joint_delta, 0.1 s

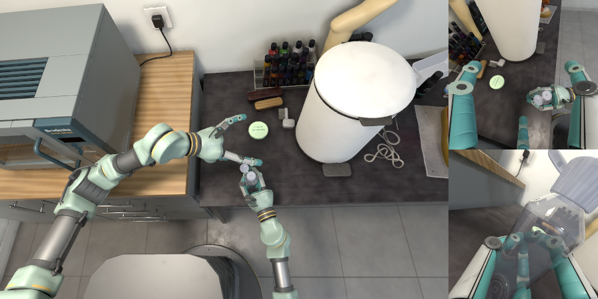R joints -14 17 0 110 -107 17 -155, 490 -229 64, 95 32 -3, 32 -95 0, 0, tips 0 -6 146, 7 5 145, -7 4 144. L joints 66 3 -61 97 -144 81 -78, 500 -208 260, 23 -74 -63, -78 -53 34, 142, tips 0 82 147, 71 -41 147, -71 -41 147. Torso joints 349. Camera 205 -222 911, 40 9 -91, 0 -100 -10

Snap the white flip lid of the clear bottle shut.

R500503496497515494489500t500510496i494495496m509491493 L518449476424480540515500
